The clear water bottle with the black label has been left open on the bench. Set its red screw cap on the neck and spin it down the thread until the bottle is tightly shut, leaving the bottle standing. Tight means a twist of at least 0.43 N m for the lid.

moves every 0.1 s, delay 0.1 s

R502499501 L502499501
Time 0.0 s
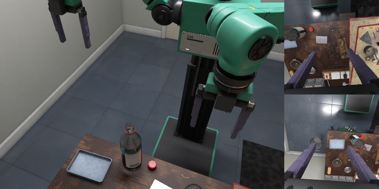C544 R447588395500600500593500462080e477544462 L540604324501600500593499463080e600556368

R501499502
R497501506500502500500
R491504514500505500500
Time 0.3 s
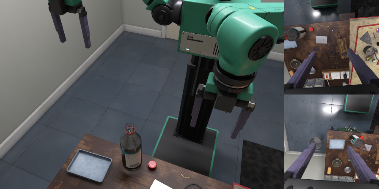C544 R447588395500600500593500462080e476544462 L540604324501600500593499463080e600556368

R486508522500508500500
R483513529500511499500
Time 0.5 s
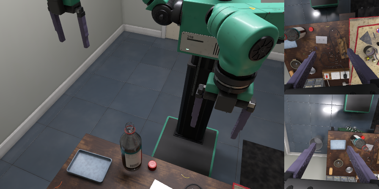C544 R444590399500600500591500458080e475546466 L540604324501600500593500463080e600556368

R482520533500512498500
R485528533501512497500e489525524
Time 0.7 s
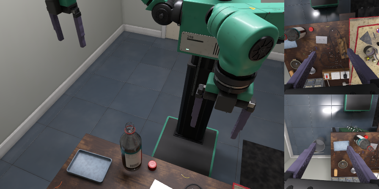C544 R440594405502600499586498450080e473550472 L540604324501600500593500463080e600556368

R490536530502512496500e487531522
R497543523502510495500e487536519
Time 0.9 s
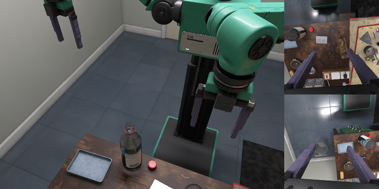C544 R436601413505600499581496442080e470557477 L540604324501600500593499463080e599556368

R506547513502506494500e486540512
R515548501503503495500e486542504
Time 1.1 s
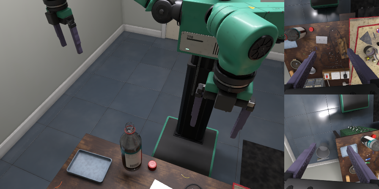C544 R436611417509600500577493436080e468566481 L540604324501600500593499463080e599556368

R523545488502499496500e486543496
R530540477501495497500e486542487
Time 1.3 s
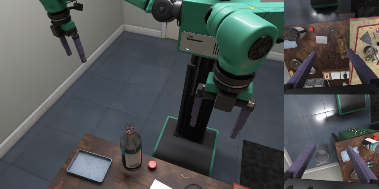C544 R439622416513599502576491435080e465575480 L540604324501600500593499463080e600556368

R536532469501492500500e488538480
R538523465500490502500e489534474
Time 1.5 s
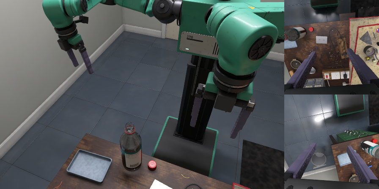C544 R446630409515599503579490439080e462584476 L540604324501600500593499463080e600556368

R538515464498489504500e492528472
R537508465497489505500e494516472
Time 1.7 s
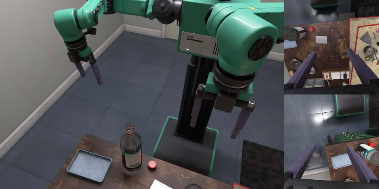C544 R454635401513599504584492446080e461590470 L540604324501600500593499463080e600556367

R534502470497490506500e496508472
R529498476497491506500e498506476
